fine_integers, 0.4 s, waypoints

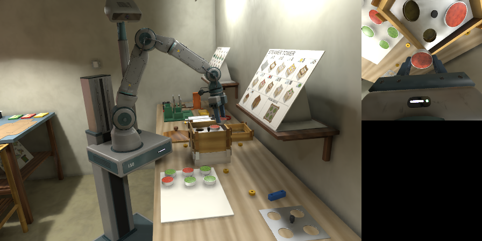R 413 330 244, 17 3 -98, -18 98 0, 54. Base. Camera 1078 -683 615, -65 70 -29, 74 67 -6
41277,33017,24426,-2695,29528,204,5436,0,0,0

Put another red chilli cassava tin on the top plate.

38065,35662,20472,-783,29663,56,4442,1,11,1
